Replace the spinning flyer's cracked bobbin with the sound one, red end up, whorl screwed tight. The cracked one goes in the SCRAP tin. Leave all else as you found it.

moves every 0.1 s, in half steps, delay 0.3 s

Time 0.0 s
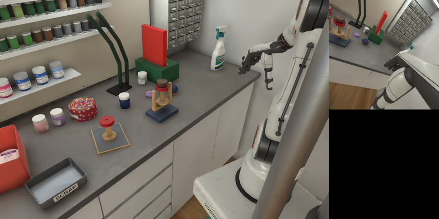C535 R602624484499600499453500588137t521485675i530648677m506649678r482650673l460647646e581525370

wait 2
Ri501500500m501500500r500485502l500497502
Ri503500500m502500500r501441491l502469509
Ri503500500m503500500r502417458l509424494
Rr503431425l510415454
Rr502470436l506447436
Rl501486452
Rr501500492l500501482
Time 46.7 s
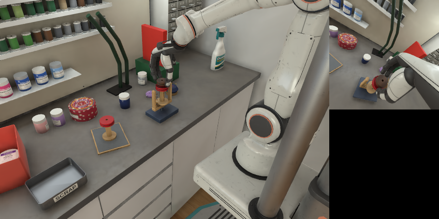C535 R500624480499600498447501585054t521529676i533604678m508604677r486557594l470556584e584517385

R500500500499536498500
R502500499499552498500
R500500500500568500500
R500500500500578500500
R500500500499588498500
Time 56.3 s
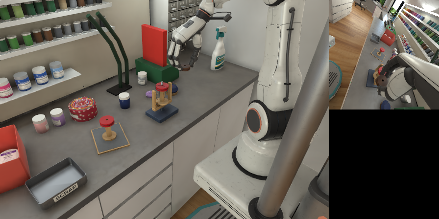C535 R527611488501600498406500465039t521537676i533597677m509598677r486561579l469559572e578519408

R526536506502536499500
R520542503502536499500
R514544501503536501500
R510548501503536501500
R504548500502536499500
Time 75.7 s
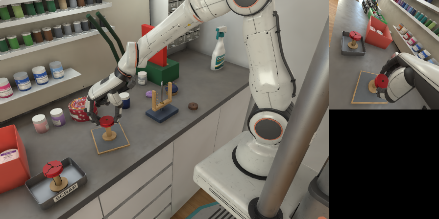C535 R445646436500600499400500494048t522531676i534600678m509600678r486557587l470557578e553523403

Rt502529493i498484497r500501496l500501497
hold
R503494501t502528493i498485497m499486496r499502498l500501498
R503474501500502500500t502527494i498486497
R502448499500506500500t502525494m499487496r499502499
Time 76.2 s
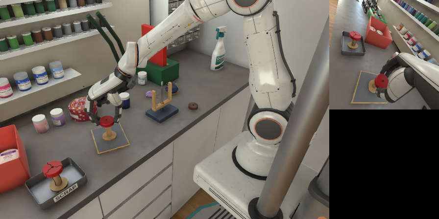C535 R445646436500600499400500494049t521530677i534600678m509600678r486559581l469559574e553523403

R504420498500510500500i498487497m500488496
R504406500500512500500t502523495r500501499
R503398501500512500500m500488497
R503398501500514500500i498488497
R510398506500514500500m500489497
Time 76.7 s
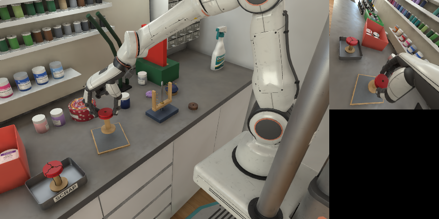C535 R445630436500600499400500501049t521530677i534600678m509600678r485561580l469560572e561520399

R522402515499514498500
R542418532499516498500
R561438549502516499500
R574464560502516499500
R580484563499516498500
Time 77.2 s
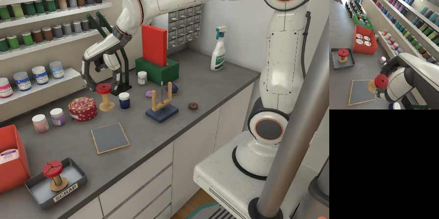C535 R450605439500600498401500515049t522530677i534600678m509600678r486561579l469560572e573518393

R581498565499514498500
R582500567501514497500
R582500567501516497500
R582500567501516497500
R582500567501514497500
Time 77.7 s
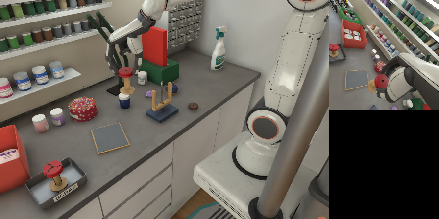C535 R470600456499600498404499529049t522530677i534600678m509600678r486561579l469560572e582517387

R581502565501512497500
R574500560501512497500
R564500551501510497500t501523495
R552502540501508497500
R538502532501506497500
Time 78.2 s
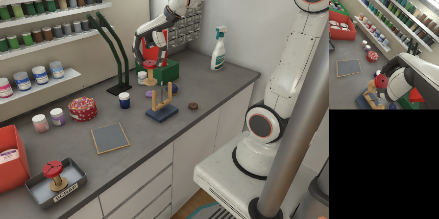C535 R491599474499600498409500542049t522530677i534600678m509600678r486561579l469560572e585517384

R521502518
hold
R502498499
hold
R502500499
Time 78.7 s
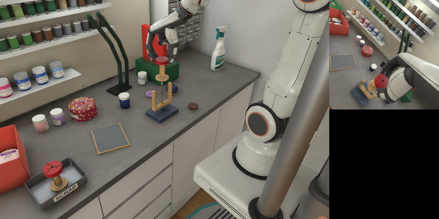C535 R500600480499600498411500546049t522530677i534600678m509600678r486561579l469560572e584517384

R503514501
R502526504
R502530504
R503522501
R502510499
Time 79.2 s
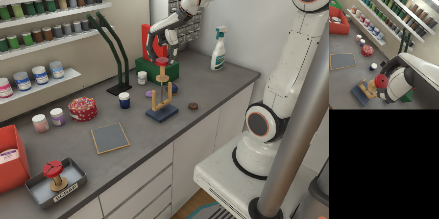C535 R500603481500600499411501545049t522530677i534600678m509600678r486561579l469560572e584517384

hold
R502500499
hold
hold
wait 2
R502500499
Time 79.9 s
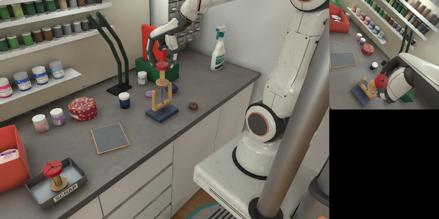C535 R500606481500600499411500546049t522530677i534600678m509600678r486561579l469560572e583517385

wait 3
R502516499
R502534499t500523495m500488496
R502552499
R502560499
R502566499
R502564499
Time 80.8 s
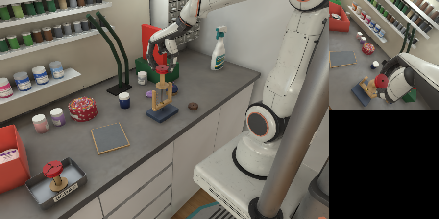C535 R500613481500600498411501545049t521530677i534600678m509600678r486561579l469560572e582517387

R502558499
R502546499
R502534499
R503520501
R502508499
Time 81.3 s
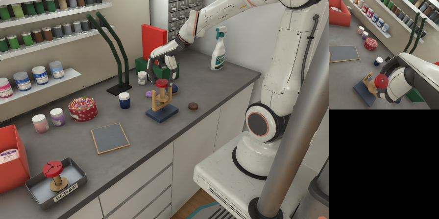C535 R500628481500600498411501546049t521530677i534600678m509600678r486561579l469560572e579517392

hold
Rt501525494i498487497m500488496
R503504501
R503506501t501519496i499490498m500491497
Rt500507499i500497499m500497499
Rt500499500i500501500m500501500
Rt500499500i500501500m500501500
Rt500498500i499502500m500502500
R502500499t500498500i500502500m500502500
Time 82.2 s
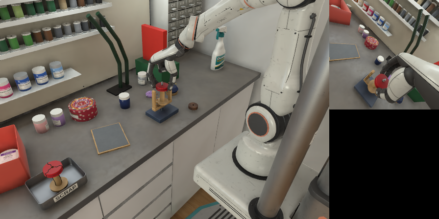C535 R500631481500600499411501546050t521529676i534601678m509600678r486561579l469560572e578517394

R502494499t500495500i500506500m500507500r500499502l500499502
R502476499t500494500i500508500m500509500
R502454499t500496500i500506500m500507500r500497508l501497507
R507430501500502500500m500503500r500498506l501498504
R518418504500506500500l501498507
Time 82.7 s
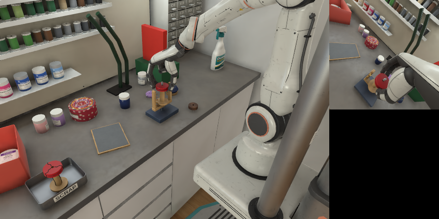C535 R500632481500600498411501546058t521526676i534605678m509604678r486560580l469559572e578517394

R548428513500512500500r500500503l501499506
R578450521500514500500l501499506
R596480525499514498500r500500503l501500503
R601502527499516498500r500500503
R599524528499516498500r500500503
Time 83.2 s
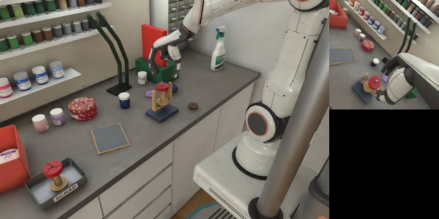C535 R505615482499600499413500550068t521522676i534611678m509611678r486558588l469556581e583517385

R594542526499516498500r500500503
R575566521499518498500
R555588513501518497500
R532602508500516496500
R514606504501514497500
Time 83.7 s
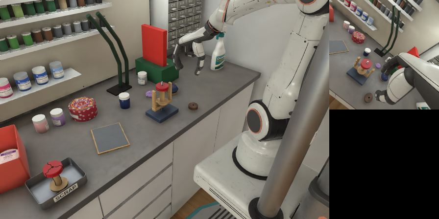C535 R530617489498600499422499562068t521522676i534611678m509611678r486558593l470556584e584517379

R503600501502514499500
R502586499502512499500
R502568499502510499500
R502552499502506499500
R501528497
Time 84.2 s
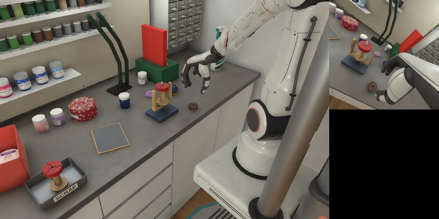C535 R538645491499600498433500574068t521522676i534611678m509611678r486558594l470556585e580517393

R501510497502502499500
hold
hold
hold
hold
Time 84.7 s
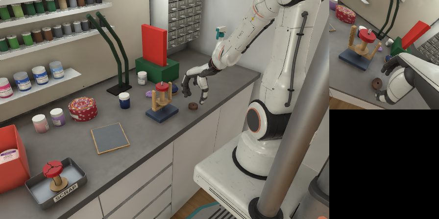C535 R538654491499600499436500577068t521522676i534611678m509611678r486558594l470556585e579518398

R498526501t500506500i500494500m500494500
R496550502t500511500i500489500m500489500
R498552501t500512500i500488500m500488500
R500536500t500511500i500489500m500489500
R502518499t500508500i500495500m500495500
Rt500498500i499500500m500499500
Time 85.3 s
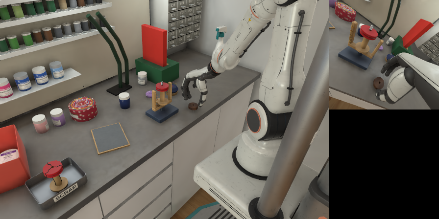C535 R538661491499600499436501577052t521529677i534602678m509603678r486558594l470556585e578519405

Rt501509498i499496499m500495498r500500498l500500498
Rt502520494i498490497m499490496r500500496l500500496
Rt503529492i498486497m499486495r500500496l501500496
Rt502527492r500500496l501501496
Rt502528492i499485496m500485495r500500496l501501496
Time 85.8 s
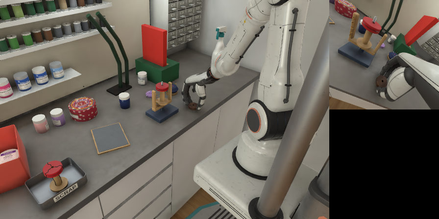C535 R538664491499600499436500577042t521534677i534596678m509597678r486558593l470556584e577519407

Rr500501496
Rr500501496l500501497
Rr500501496l500501497
hold
Rr499501496l500501497
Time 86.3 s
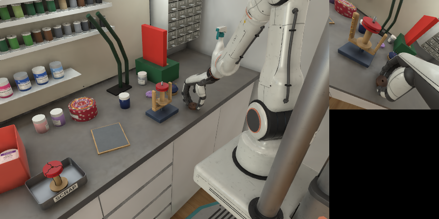C535 R538664491499600499436500577038t521536676i534595678m509596678r486558586l470557577e577519407

R500496500500498500500
R500484500500492500500
R500468500500484500500r500502499l500501499
R500452500500474500500
R500442500500468500500
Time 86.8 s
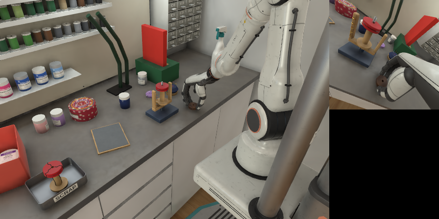C535 R538664491499600499435500576038t521536676i534595678m509596678r486559581l469559573e577519407

R502438499498466501500
R501438497497464499500
R502442499497464499500
R502444499497464499500
R502444499498464501500
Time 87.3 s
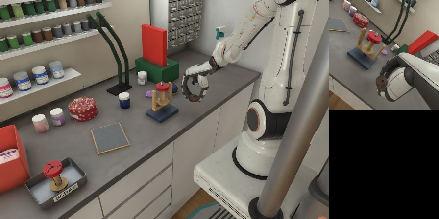C535 R537649492499600500417500555038t521536676i534595678m509596678r486561580l469560572e580518400

R500444500498464501500
R500444500497464499500
R500446500497464499500
R497446499498464501500
R495448498498464501500
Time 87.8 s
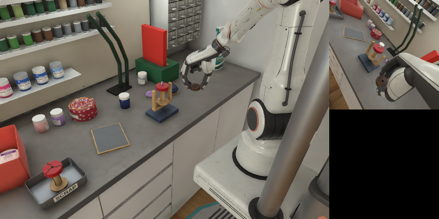C535 R538636491500600500404500527038t521536676i534595678m509596678r486561580l469560572e580518400

R489448497497464499500
R484450495497464499500
R476452493497464499500
R470458491497464499500
R462464489498464501500
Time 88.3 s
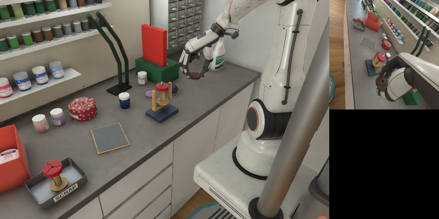C535 R537621491500600500400500494038t521536676i534595678m509596678r486561580l469560572e580518403

R457470487498464501500
R451478486498464501500
R448484485498464501500
R446488484498464501500
R446494484498466501500
